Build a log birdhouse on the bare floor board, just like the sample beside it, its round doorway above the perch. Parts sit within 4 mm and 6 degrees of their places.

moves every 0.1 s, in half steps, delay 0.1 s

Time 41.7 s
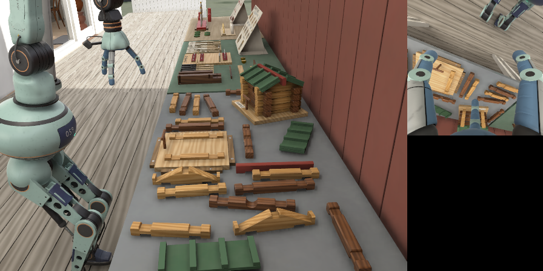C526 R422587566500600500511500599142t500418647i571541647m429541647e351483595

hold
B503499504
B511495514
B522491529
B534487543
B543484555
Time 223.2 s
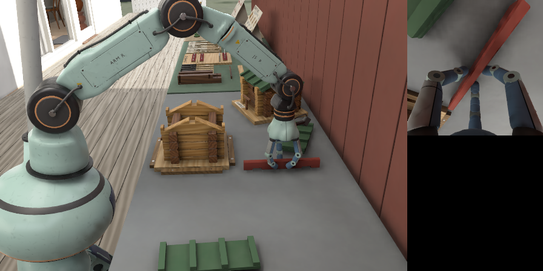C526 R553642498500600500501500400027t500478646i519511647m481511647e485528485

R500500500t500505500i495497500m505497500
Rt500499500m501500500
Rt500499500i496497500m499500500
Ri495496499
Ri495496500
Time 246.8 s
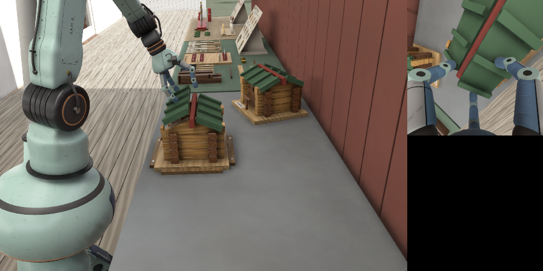C526 R477599548543590499410543499083t500452646i545522647m454521646e426486487

hold
R500500500
hold
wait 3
R502508501
R502518501497502501500
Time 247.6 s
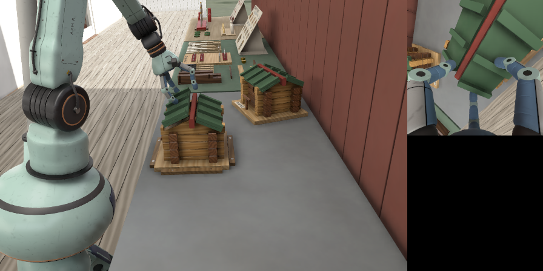C526 R477600548543590500410543500083t500452646i545522647m454521646e426486488

R500522500
R500522500
R500518500
R500514500
R498510499
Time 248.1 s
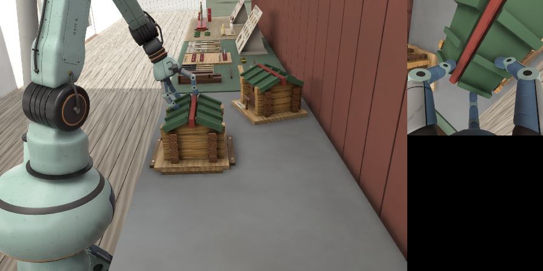C526 R477605548543590498410543500083t500452646i545522647m454521646e428488492

R498508499
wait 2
R502504501i490498499m511497499
R502502501t500497500i494500500m507500500
R503500499t500492501i502505501m499504501
Rt500489501i507508501m493508501
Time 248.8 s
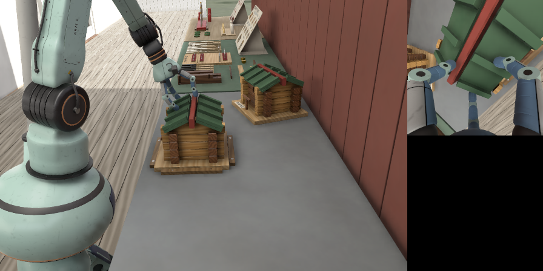C526 R477606548542591498409542500084t500450646i546520646m454520646e428488492

R503498499t500492500i508508500m493508500
R504498501i507509500m496507499
R503498499i504507500m499504500
R500496500t500499500i500503500
Ri499500500
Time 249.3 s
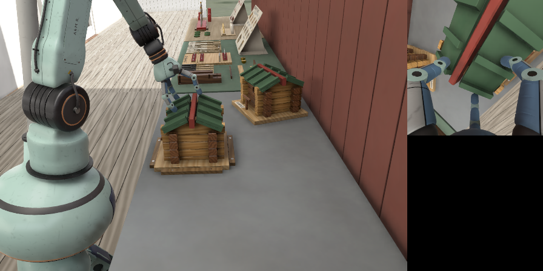C526 R478605548543590498409543500105t500441647i553531647m448530647e428488492

hold
Ri499499500
hold
R498498499
R493486500
R486470503t500493500i505503500m495503500
R480456508499500502500t500485500i512507500m488507500
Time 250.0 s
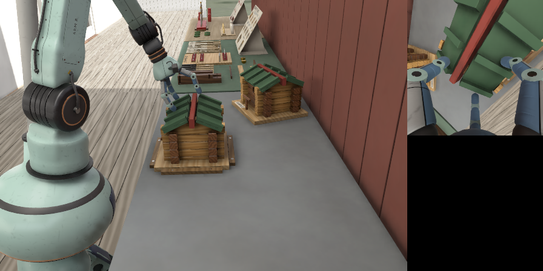C526 R476601548543590498410543500107t500438647i553531647m447531647e426487489

R482446517499500504500
R492446540501500513500
R506454564500500522500
R515464582501500527500i501500500
R518474592502500530500
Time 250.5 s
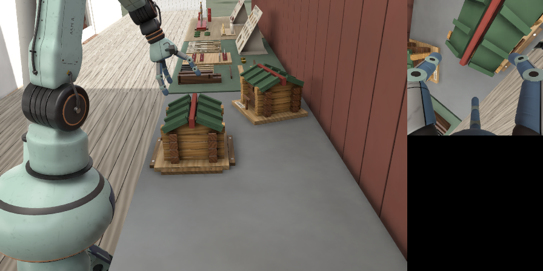C526 R474589559532595498405532500133t500425647i564537647m436537647e427488492

R517482593502500530500
R517488593503500528500
R517492583502500526500
R514494572502500523500
R510496550502498516500
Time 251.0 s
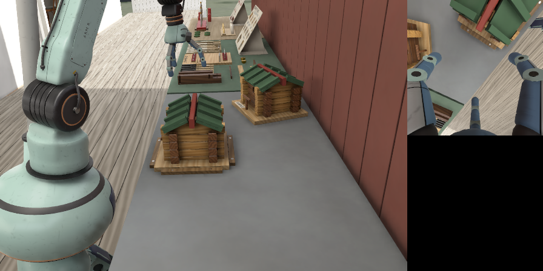C526 R478585583506600499400506501133t500425647i564537647m436537647e438499511

R506496531503498509500
R503496514
hold
hold
hold
